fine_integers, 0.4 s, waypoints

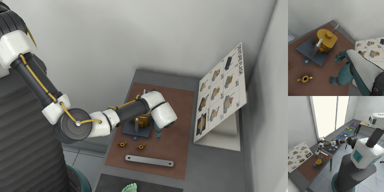R 407 -464 52, 0 0 -100, 79 61 0, 57, tips 15 11 124, 23 83 125, 7 83 125, -10 40 66, -22 39 59. Base. Camera -255 -1015 999, 53 52 -66, 72 -69 4
40674,-46366,5173,13799,28190,44,5684,1484,1084,12437,2349,8273,12518,651,8263,12519,-982,4024,6564,-2167,3908,5929,0,0,0

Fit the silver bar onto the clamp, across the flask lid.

40702,-46410,5159,13804,28183,50,5684,1485,1114,12436,2354,8278,12516,655,8257,12524,-983,4026,6579,-2072,3899,5894,-6818,-3438,24
